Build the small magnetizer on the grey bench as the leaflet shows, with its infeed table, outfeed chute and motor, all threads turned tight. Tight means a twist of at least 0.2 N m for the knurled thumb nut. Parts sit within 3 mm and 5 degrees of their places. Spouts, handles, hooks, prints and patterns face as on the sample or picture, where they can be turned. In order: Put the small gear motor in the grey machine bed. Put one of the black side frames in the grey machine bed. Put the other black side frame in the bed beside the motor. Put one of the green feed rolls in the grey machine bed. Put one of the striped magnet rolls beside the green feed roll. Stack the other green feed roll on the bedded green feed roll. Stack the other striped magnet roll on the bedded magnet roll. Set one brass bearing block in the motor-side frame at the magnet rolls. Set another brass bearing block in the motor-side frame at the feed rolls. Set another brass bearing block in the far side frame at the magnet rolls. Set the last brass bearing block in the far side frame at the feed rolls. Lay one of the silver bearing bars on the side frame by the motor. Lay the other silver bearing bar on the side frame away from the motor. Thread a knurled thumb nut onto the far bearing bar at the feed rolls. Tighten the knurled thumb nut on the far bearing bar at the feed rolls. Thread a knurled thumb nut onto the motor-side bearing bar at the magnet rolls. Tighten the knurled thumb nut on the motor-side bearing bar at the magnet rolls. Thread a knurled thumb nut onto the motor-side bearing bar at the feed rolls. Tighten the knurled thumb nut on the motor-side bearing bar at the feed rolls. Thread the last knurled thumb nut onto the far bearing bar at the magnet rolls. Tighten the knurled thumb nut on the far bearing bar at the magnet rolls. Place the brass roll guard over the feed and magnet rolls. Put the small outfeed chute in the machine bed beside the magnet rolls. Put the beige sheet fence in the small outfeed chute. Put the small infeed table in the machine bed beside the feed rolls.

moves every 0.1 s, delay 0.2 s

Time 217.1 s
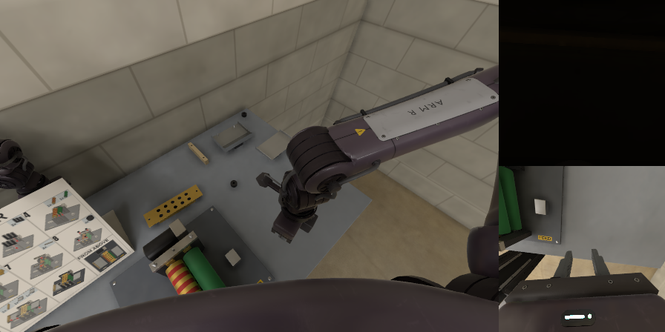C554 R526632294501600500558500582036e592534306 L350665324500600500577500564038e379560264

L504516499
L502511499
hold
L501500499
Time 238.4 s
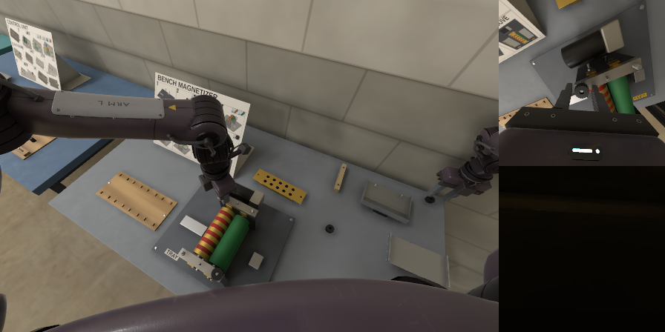C554 R667664333500600500594500466039e618563283 L481638322500600500553500415031e417541298

L500499499500504500500
L500499499500523500500
L500499499500543499500e506489500
L500499499500552499500
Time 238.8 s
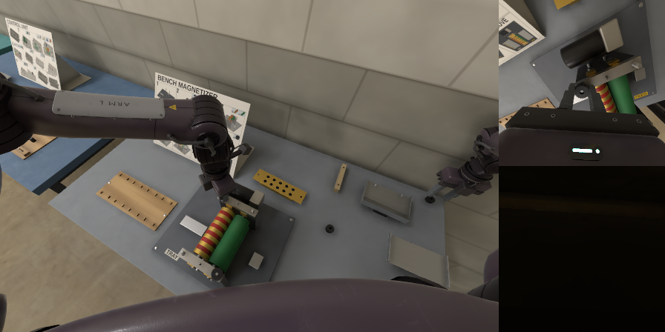C554 R668664333500600500594500466039e618563283 L481638322499600500551500414025e417541298

L500499499500554500500
L500499499500555500500e509487500
L500499499500555500500
L499499498500555500500e510485499
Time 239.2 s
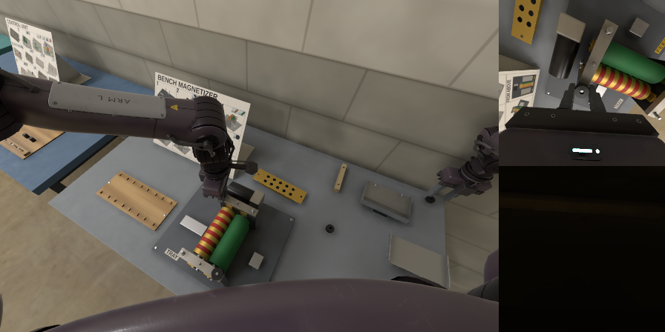C554 R668664333500600500594500466039e618563283 L481638322499600500470500404025e419535298

L499499498500554500500
L499499498500554500500
R498498498 L499499498499555500500e512485498
L499499498499555500500
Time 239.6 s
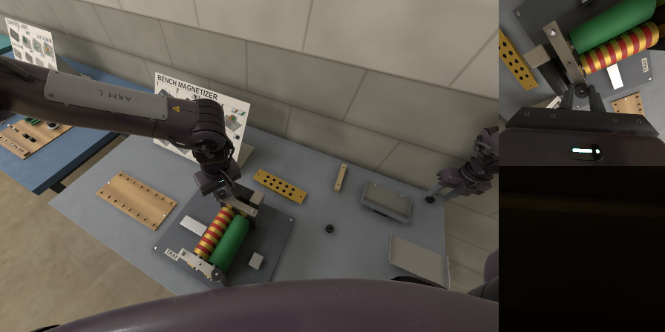C554 R668664333500600500594500466039e618563283 L481638322500600501414500449025e422529297

L499499498500554500500
L499499498500554500500e509495500
L499499498500555500500
L499499498500555500500e505500501
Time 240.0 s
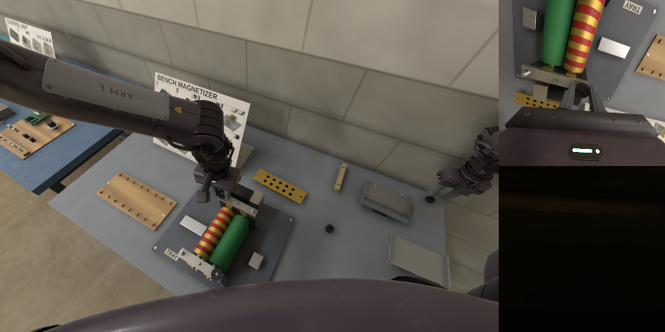C554 R667664333500600500594500466039e618562283 L481638322500600500408500538025e426522296

L499499498500554501500e503502502
L499499499500554501500e503502502
L499500499500555500500e504503502
L499500499500555500500e504500501
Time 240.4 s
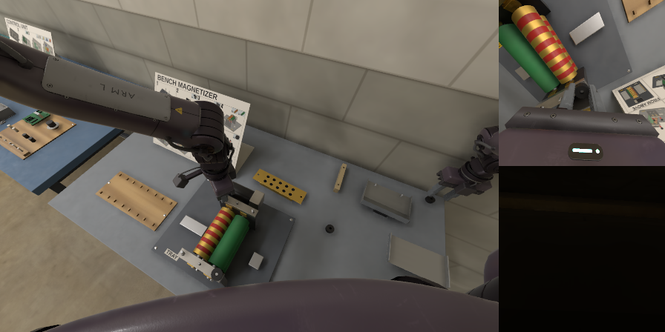C554 R667664333500600500594500466039e618563283 L481638322500600500466500594025e427521295

L499500499500554500500e502502501
L499500499500554500500
L499500499500555500500
L499500499500555500500
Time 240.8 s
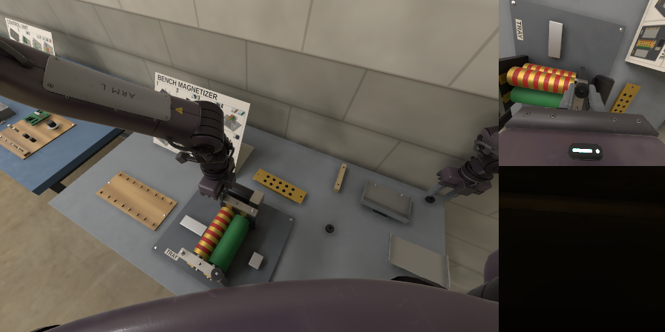C554 R667664334500600500594500466039e618563283 L481638322500600500537500593025e427521296

L499500499500551500500
L499499499500531500500
L499499499500511500500
hold
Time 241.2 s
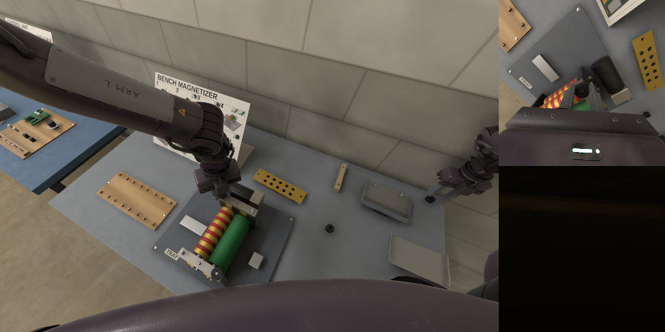C554 R667663334500600500594500466039e618562283 L481638322500600500595500531025e432516294

hold
L499499499500499500510
hold
hold
hold
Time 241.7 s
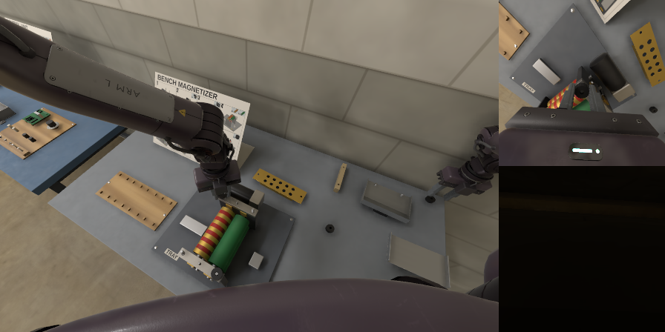C554 R667663334500600500594500466039e618562283 L481638322500600500596500527025e433515294

hold
hold
L499500499500496500500
L499500499501477500500
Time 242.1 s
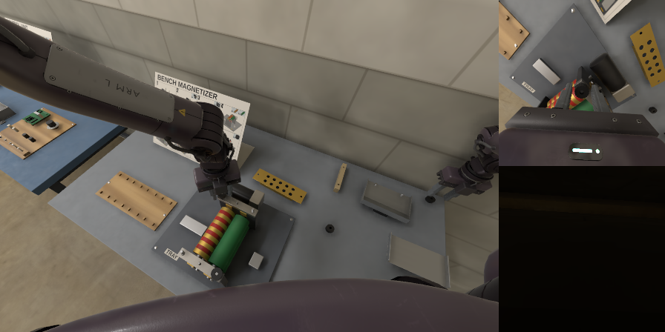C554 R667663334500600500594500466039e618562283 L481638322500600500596500528035e433515294

L499500499501457500500
L499500498500448500500
L499499499500446500500
L499499499500446500500
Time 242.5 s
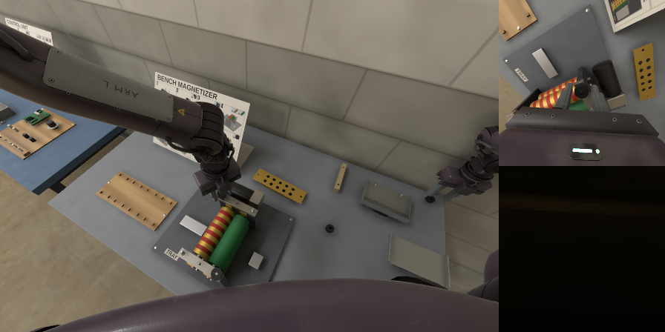C554 R667663334500600500594500466039e618562283 L481638322500600500581500558035e430518295

L499500498500446500500
L499500498500445500500
L499499499501446500500
L499499499501446500500
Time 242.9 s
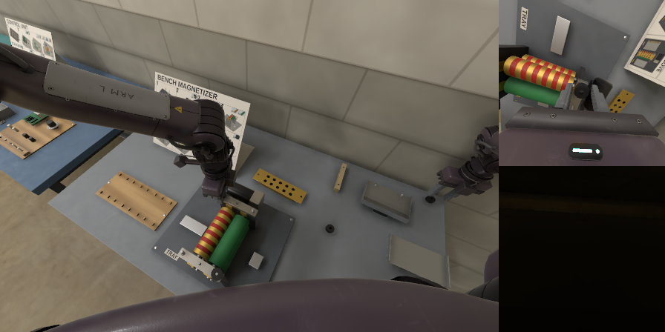C554 R667663334500600500594500466039e618562283 L481638322500600500512500599035e425525296

L499500499500446500500e495513503
L499500499500446500500
L500499499501445500500
L500499498501445500500
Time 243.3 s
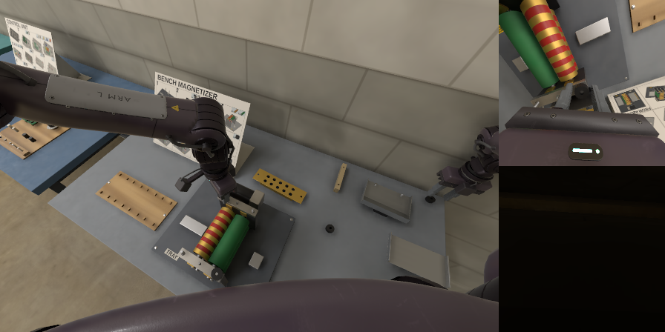C554 R667663334500600500594500466039e618562283 L481638322500600500443500582035e421532297

L499500498500446500500e497513502
L499500499500446499500
L499499499500446500500
L499499499500446500500e502502501
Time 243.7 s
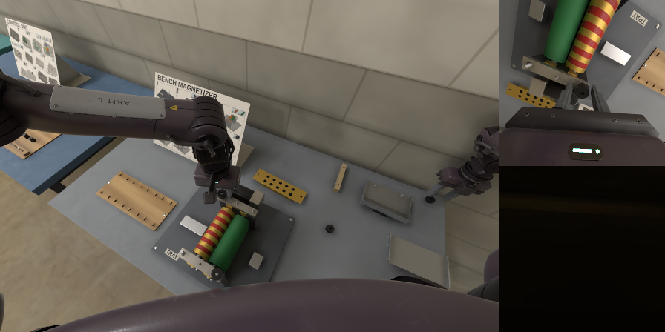C554 R667664334500600500594500466039e618563283 L481638322500600500400500503035e418538298

L499500499501446500500
L500499498501446500500e503499501
L499500498500446500500e503498501
L499499499500445500500e502500501
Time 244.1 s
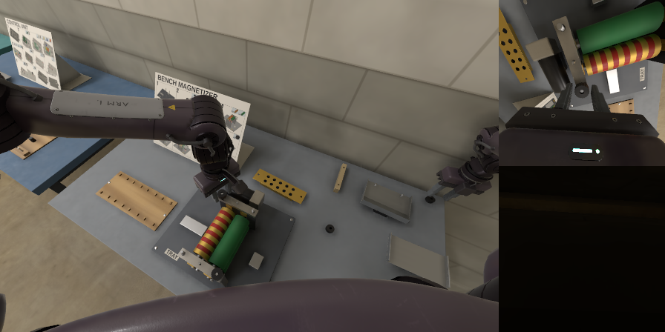C554 R667664334500600500594500466039e618563283 L481638322500600500430500429035e417541298

L499500499500445500500e502500501
L499499499500446500500
L499499499500450500500e503499501
L499500499500469500500
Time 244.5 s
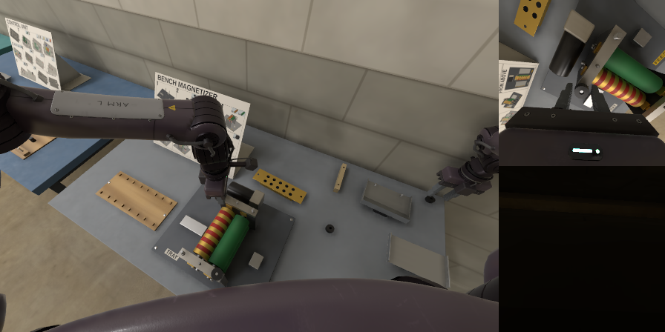C554 R667664334500600500594500466039e618562283 L481638322500600500506500400035e417540298

L500499499500489500500e504496501
hold
L499499498500500500464
hold
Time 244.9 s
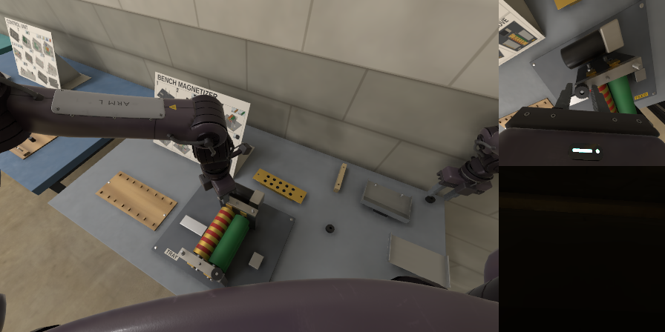C554 R667663334500600500594500466039e618562283 L481638322500600500552500414035e417539298

hold
hold
L499500499
hold
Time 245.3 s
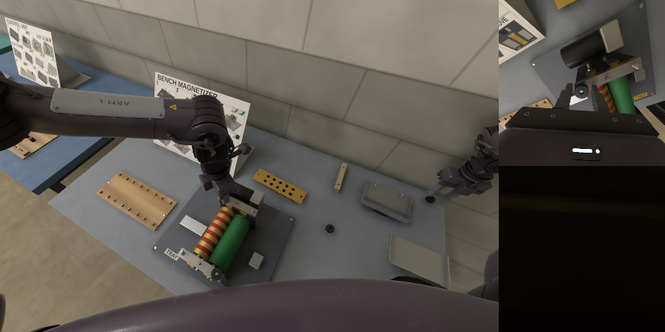C554 R667663334500600500594500466039e618562283 L481638322499600500552500414035e418539298

L499500499500504499500
L499500499500523499500
L499500499500544500500e508490501
L499500499500553500500
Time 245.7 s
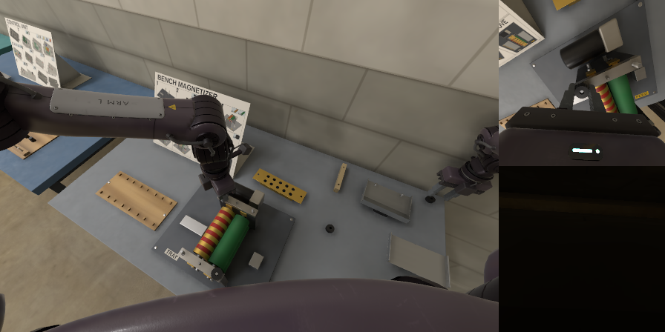C554 R667663334500600500594500466039e618562283 L481638322500600500545500411025e417539298

L499500499500554500500
L499500499500554500500e510486500
L499500499500555500500
L499500499500555500500
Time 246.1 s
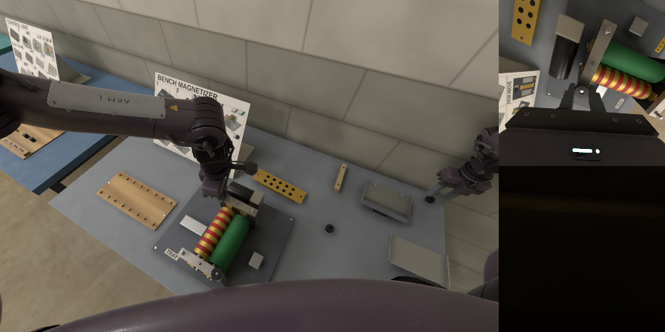C554 R667664334500600500594500466039e618563283 L481638322500600500469500405025e419535298

L499500499500554500500e512486499
L499500499500554500500
L499500499500555500500
L499500499500555500500e515486498
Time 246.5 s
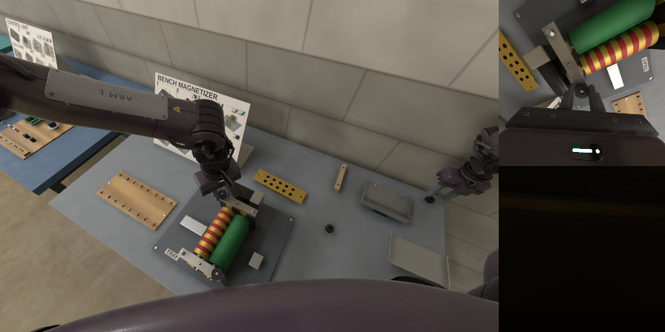C554 R667664334500600500594500466039e618563283 L481638322500600500409500459025e423528297

L499500499500554500500e512491499
L499500499500554500500e507497500
L499500499500555500500e504503502
L499500499500555500500e503502502
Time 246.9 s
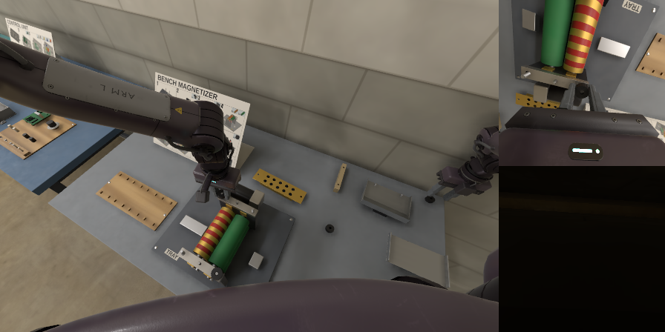C554 R667664334500600500594500466039e618563283 L481638322500600500405500530025e427522296

L499500499500555500500e503502502
L499500499500554500500e503504502
L499500499500554500500e503501501
L499500499500555500500e504500501
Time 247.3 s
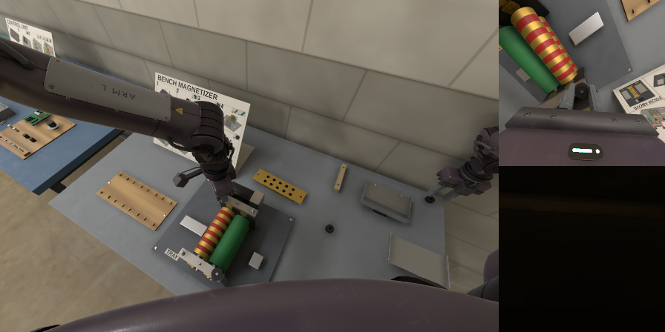C554 R667664334500600500594500466039e618563283 L481638322500600500468500595025e427522296

L499500499501555500500e506500501
L499500499501554500500e502502501
L499500499500554500500
L499500499500555500500
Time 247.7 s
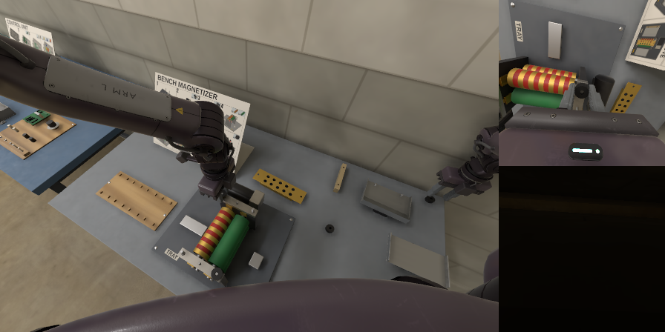C554 R667664334500600500594500466039e618563283 L481638322500600500548500587025e428521296

L499500499501551500500
L499500499501532500500
hold
hold
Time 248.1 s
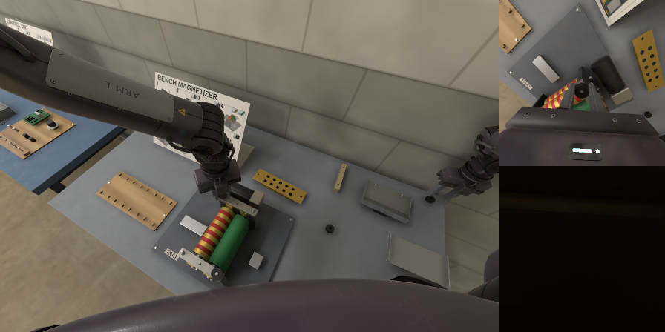C554 R667664334500600500594500466039e618562283 L481638322500600500595500530025e431518295

L499500499500500500500
hold
hold
L499500499500500500511
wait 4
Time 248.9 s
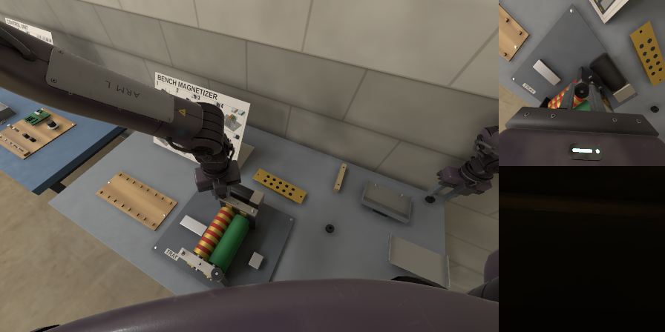C554 R667664334500600500594500466039e618562283 L481638322500600500597500526025e432517294

hold
L499499498500496500500
L499499498501477500500
L499499499501456500500
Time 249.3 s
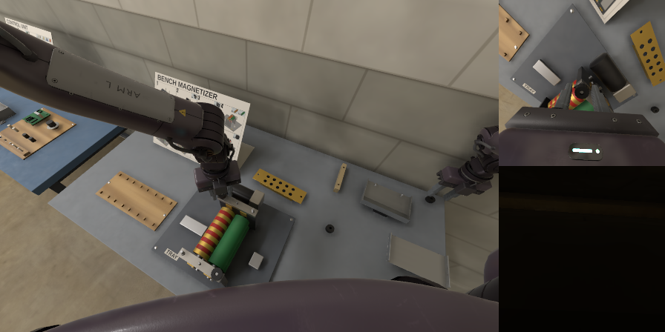C554 R667664334500600500594500466039e618562283 L481638322500600500597500526036e432517294

L499500499500447499500
L499500499500446499500
L499499499500445500500
L500499499500445500500
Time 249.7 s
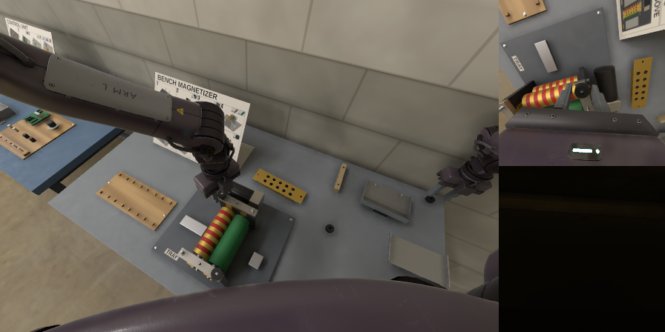C554 R667664334500600500594500466039e618562283 L481638322500600500576500565036e427521296

L500500498500446500500
L499500498500446500500
L499499499501445500500
L499499499501446500500e498514503
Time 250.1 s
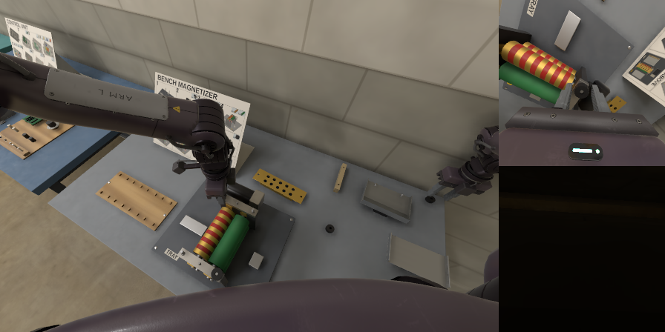C554 R667664334500600500594500466039e618562283 L481638322500600500492500600036e422529297

L499500499500446500500
L499500499500445500500
L499500499500445500500
L499499499500446500500e499513502
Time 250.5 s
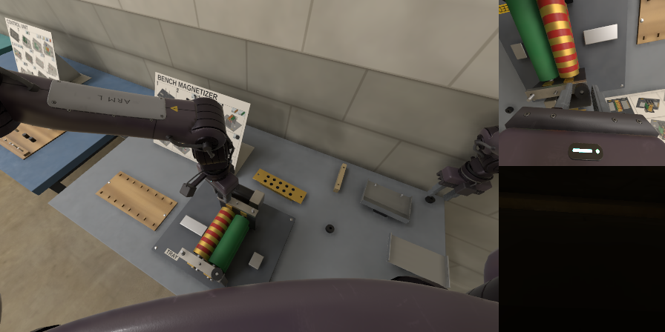C554 R667664334500600500594500466039e618563283 L481638322500600500421500561036e419535298

L499499499500446500500
L500499498501445500500e502502501
L499500498501445500500e503499501
L499499499500445500500e503499501
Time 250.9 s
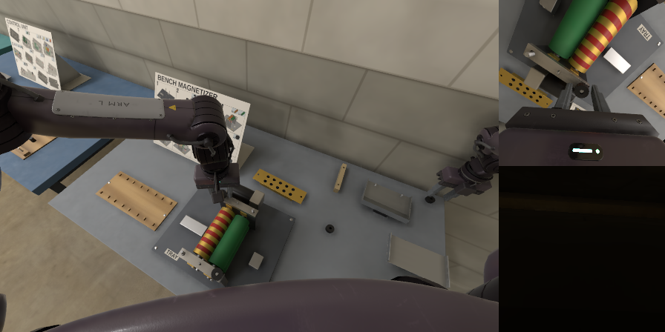C554 R667664334500600500594500466039e618563283 L481638322500600500401500483036e417541298

L499500499500445500500e502499501
L499500499500446500500e501502501
L500499499500446500500e502499501
L499499499500445500500
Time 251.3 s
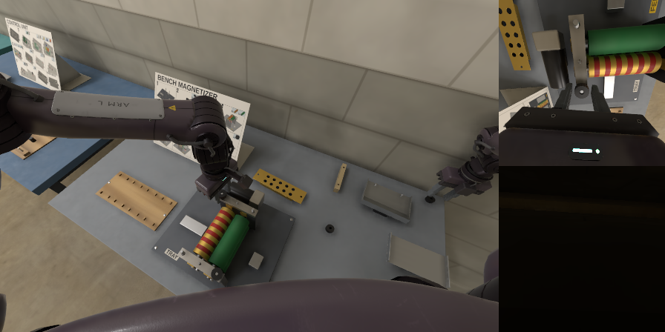C554 R667664334500600500594500466039e618563283 L481638322500600500438500421036e417540298

L499499498500445500500e502500501
L499500498500449500500e503499501
L499499499501469500500
L499500499500489500500
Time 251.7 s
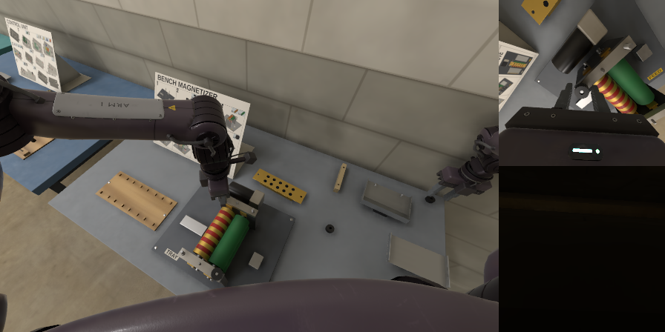C554 R667664334500600500594500466039e618563283 L481639322500600500527500404036e417541298

hold
L499499499500501500464
hold
hold
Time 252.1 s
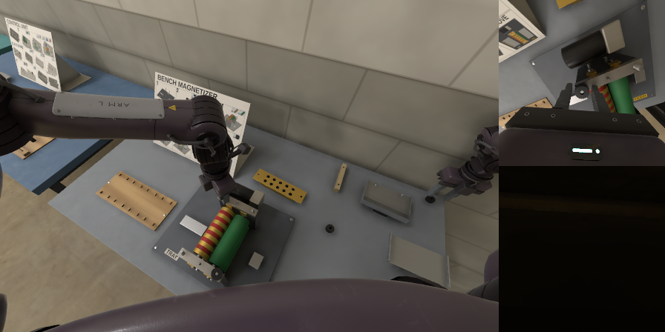C554 R667663334500600500594500466039e618562283 L481638322500600500553500415036e417541298

hold
hold
L499500499
hold
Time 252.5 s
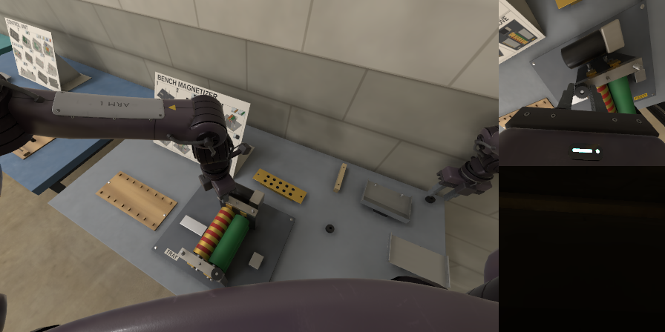C554 R667663334500600500594500466039e618562283 L481638322500600500552500415026e417541298

hold
L499500499500522500500
L499500499500545500500e507490501
L499500499500553500500
L499500499500554500500e508486500
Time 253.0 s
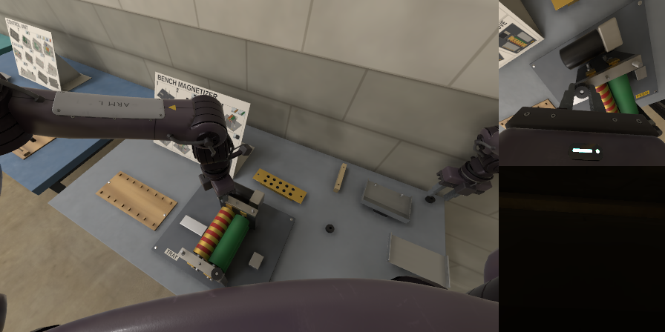C554 R667663334500600500594500466039e618562283 L481638322500600500548500412025e417540298

L499500499500554500500
L499500499500554500500
L499500499500554500500e511487500
L499499499500554500500
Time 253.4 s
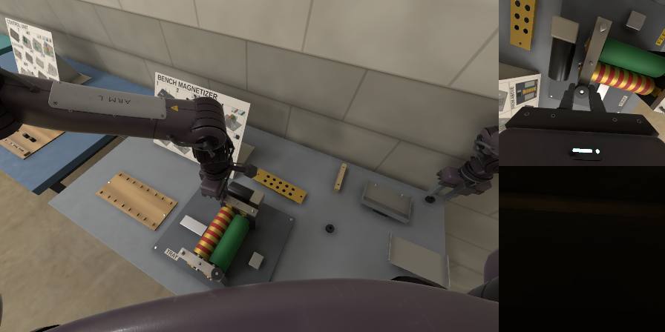C554 R667664334500600500594500466039e618563283 L481638322500600500461500408025e419534298

L499499499500554500500
L499499499500554500500e512486499
L499499499500554500500
L499499499500554500500
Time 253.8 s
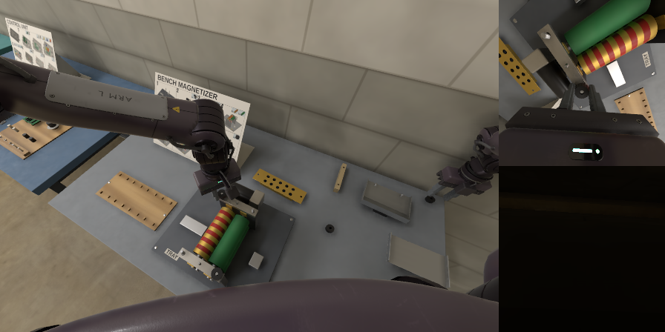C554 R667664334500600500594500466039e618563283 L481638322500600500406500466025e422529297

L499499499500553500500
L499499499500554500500e509494499
L499499499500554501500e505500501
L499499499500554501500e504500501
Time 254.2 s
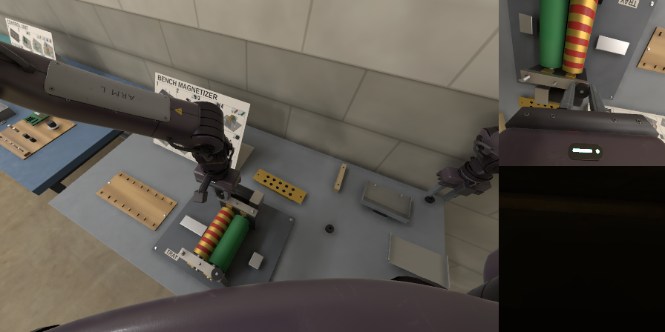C554 R667664334500600500594500466039e618563283 L481639322500600500411500545025e427523296

L499499499500554500500e504503502
L499499499500555500500e503501501
L499499499500555500500e503501501
L499499499500555500500e505497500
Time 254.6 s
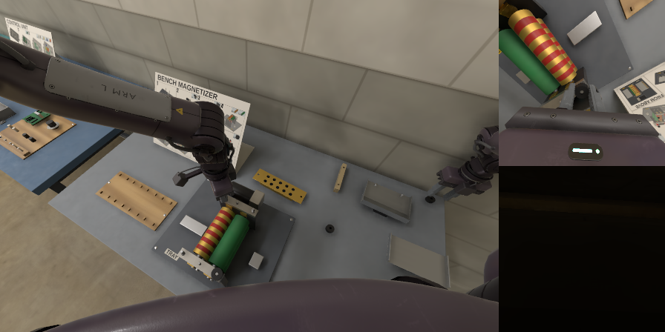C554 R667664334500600500594500466039e618562283 L481638322500600500462500593025e427522296

L499499499500556500500e504499501
L498499499500552500500
L499499499500533500500
L500499499500512500500
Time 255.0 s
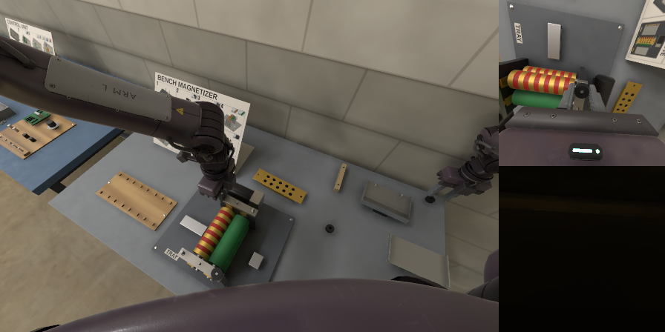C554 R667664334500600500594500466039e618563283 L481639322500600500551500586027e428522296

L500499498
hold
L500499498500504500500
L500499498500515500500
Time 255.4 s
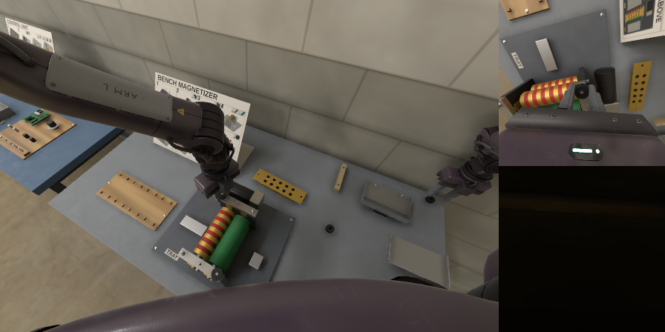C554 R667664334500600500594500466039e618563283 L481639322500600500572500569025e429520295

L500499498500527500500
L499499499500532500500
L499499499500530500500
L499499499500519500500
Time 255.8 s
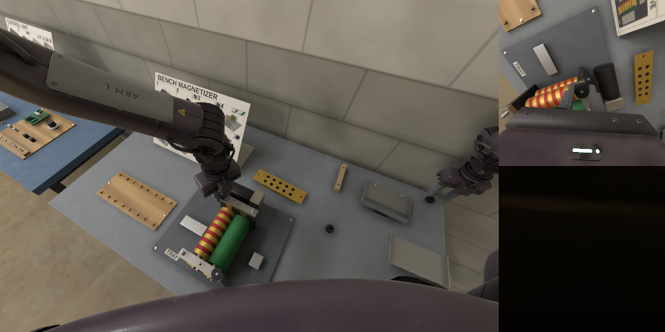C554 R667664334500600500594500466039e618563283 L481639322500600500585500553026e430519295

hold
hold
L499499500500502500511
hold
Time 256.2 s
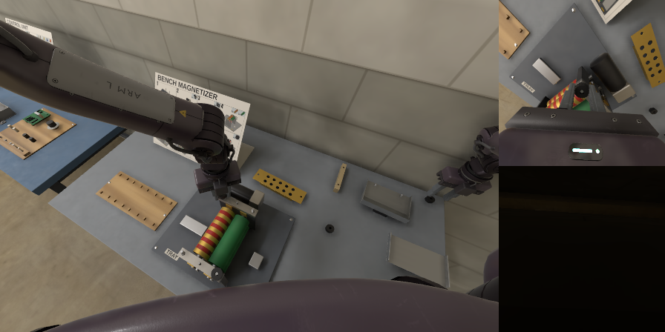C554 R667664334500600500594500466039e618563283 L481639322500600500596500528025e432517294

hold
hold
hold
hold
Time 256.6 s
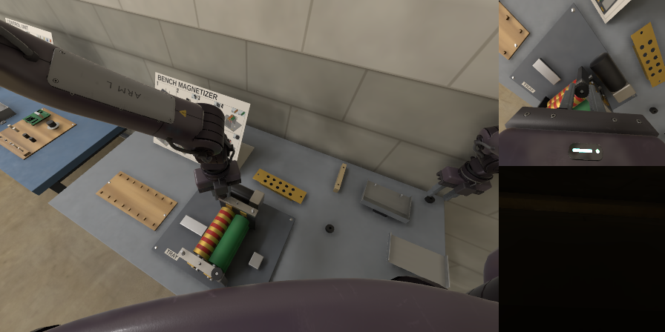C554 R667664334500600500594500466039e618563283 L481639322500600500596500528027e432517295

R498499498 L499498498
R498504498 L499490498
R498511498 L498481499
R498515498 L494474502500498500500
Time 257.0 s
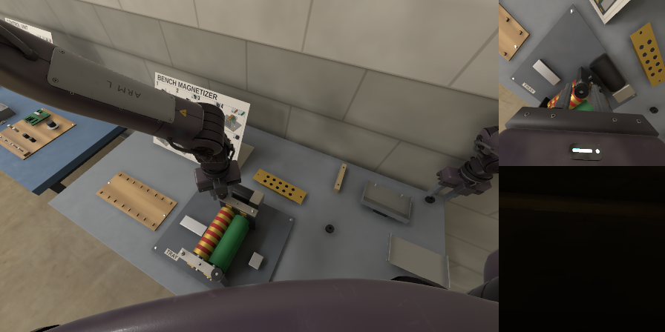C554 R667664334500600500594500466039e618563283 L481638322500600500596500527036e433516294

R498516499 L489471506500496500500
R498514499 L477477515500494500500
R498510498500500500497 L466488523500492500500
R498505498 L461499527500490499500
